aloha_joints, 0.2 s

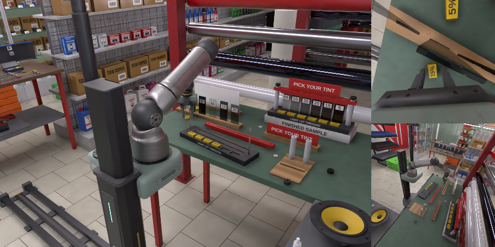R joints 10 59 50 96 -54 54 30, 544 225 23, 0 0 -100, 53 -85 0, 40. Torso joints 565. Base. Camera -654 -767 715, 69 58 -43, 63 -78 -4
[0.168, 1.021, 0.876, 1.669, -0.949, 0.939, 0.524, 0.36, 0.565, 0.000, 0.000, 0.000]

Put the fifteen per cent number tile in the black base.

[0.164, 1.026, 0.868, 1.671, -0.955, 0.929, 0.530, 0.36, 0.565, 0.000, 0.000, 0.000]
